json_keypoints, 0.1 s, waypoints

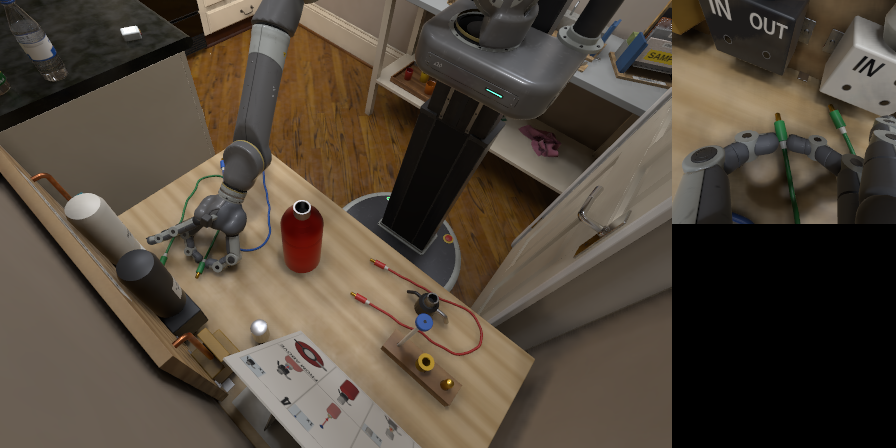R 694 -240 11, 73 8 -68, 25 -96 15, 8, tips 0 -19 159, 30 119 162, 0 13 161, -30 122 160. Camera 816 195 792, -46 -29 -84, -63 77 8
{"arm": {"points": [607.4, -250.4, 92.8, 690.9, -226.7, 8.7, 698.1, -253.9, 13.0], "thumb": [0.0, -18.8, 158.6], "index": [30.3, 118.9, 162.0], "middle": [0.0, 12.9, 160.7], "ring": [-30.3, 121.8, 159.6]}}

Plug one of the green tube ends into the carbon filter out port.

{"arm": {"points": [607.7, -250.0, 91.2, 692.3, -230.8, 7.8, 697.3, -249.9, 10.8], "thumb": [0.0, -14.4, 158.4], "index": [30.3, 124.5, 156.4], "middle": [0.0, 8.1, 160.1], "ring": [-30.3, 124.8, 156.7]}}
